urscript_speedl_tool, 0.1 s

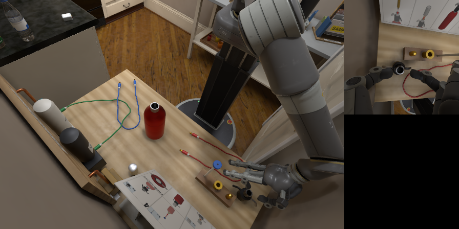R 356 691 111, -35 93 -15, -74 -17 65, 39, tips 0 -33 158, 30 125 157, 0 30 160, -30 124 157. Camera 792, 7 84 54, 100 -8 0

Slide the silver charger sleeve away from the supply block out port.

speedl(in_tool([0.000, 0.000, 0.000, 0.00, 0.00, 0.00]), a=5)
rq_move(190)
set_thumb([0.000, 0.000, 0.000])
set_index([0.000, 0.000, 0.000])
set_middle([0.000, 0.000, 0.000])
set_ring([0.000, 0.000, 0.000])
